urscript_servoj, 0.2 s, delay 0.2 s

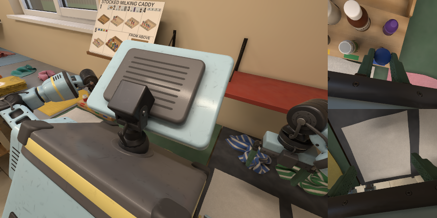R joints 158 71 -90 124 -62 109 -122, 372 -329 204, 0 0 -100, 0 -100 0, 110. L joints 99 90 -53 117 -94 82 28, 468 477 94, 36 1 -93, 3 -100 0, 31. Torso joints 285. Base. Camera -35 -173 607, 72 39 -57, 50 -86 5
servoj([2.7578, 1.2319, -1.5681, 2.1625, -1.0833, 1.9073, -2.1265]) # right
rq_move(0) # right
servoj([1.7365, 1.5781, -0.9246, 2.0345, -1.6470, 1.4257, 0.4910]) # left
rq_move(183) # left
set_torso([0.285])
set_base([0.000, 0.000, 0.0000])

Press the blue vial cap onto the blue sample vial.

servoj([2.7580, 1.2274, -1.5682, 2.1593, -1.0829, 1.9075, -2.1253]) # right
servoj([1.7349, 1.5718, -0.9201, 2.0267, -1.6441, 1.4355, 0.4880]) # left
rq_move(255) # left
